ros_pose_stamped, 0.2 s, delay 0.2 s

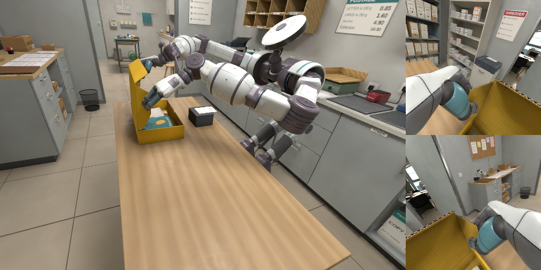R 961 -200 214, 58 41 -71, 58 -81 1, 9, tips 22 46 152, 29 76 154, 6 74 153. L 967 179 215, 58 -40 -71, -58 -82 0, 10, tips 21 -45 151, 27 -76 153, 6 -75 153. Base. Camera 1072 952 525, -37 -77 -52, -92 39 7
right_pose: {position: {x: 0.9607, y: -0.2005, z: 0.2144}, orientation: {x: -0.879, y: -0.285, z: -0.366, w: 0.114}}
right_gripper: {position: 0.0092}
right_thumb: {thumb_x: 0.0224, thumb_y: 0.0455, thumb_z: 0.1515}
right_index: {index_x: 0.0289, index_y: 0.0765, index_z: 0.1536}
right_middle: {middle_x: 0.0060, middle_y: 0.0738, middle_z: 0.1531}
left_pose: {position: {x: 0.9667, y: 0.1788, z: 0.2149}, orientation: {x: 0.881, y: -0.281, z: 0.363, w: 0.113}}
left_gripper: {position: 0.0098}
left_thumb: {thumb_x: 0.0212, thumb_y: -0.0451, thumb_z: 0.1513}
left_index: {index_x: 0.0268, index_y: -0.0757, index_z: 0.1533}
left_middle: {middle_x: 0.0058, middle_y: -0.0749, middle_z: 0.1534}
base: {forward: 0.0000, left: 0.0000, turn_left: 0.000}

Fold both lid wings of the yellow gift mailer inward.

right_pose: {position: {x: 0.9655, y: -0.2109, z: 0.2156}, orientation: {x: -0.847, y: -0.365, z: -0.355, w: 0.150}}
right_gripper: {position: 0.0286}
right_thumb: {thumb_x: 0.0215, thumb_y: 0.0351, thumb_z: 0.1530}
right_index: {index_x: 0.0299, index_y: 0.0854, index_z: 0.1539}
right_middle: {middle_x: 0.0062, middle_y: 0.0822, middle_z: 0.1545}
left_pose: {position: {x: 0.9705, y: 0.1879, z: 0.2149}, orientation: {x: 0.849, y: -0.363, z: 0.352, w: 0.149}}
left_gripper: {position: 0.0297}
left_thumb: {thumb_x: 0.0211, thumb_y: -0.0342, thumb_z: 0.1531}
left_index: {index_x: 0.0298, index_y: -0.0835, index_z: 0.1547}
left_middle: {middle_x: 0.0058, middle_y: -0.0843, middle_z: 0.1544}
base: {forward: 0.0001, left: -0.0001, turn_left: 0.000}
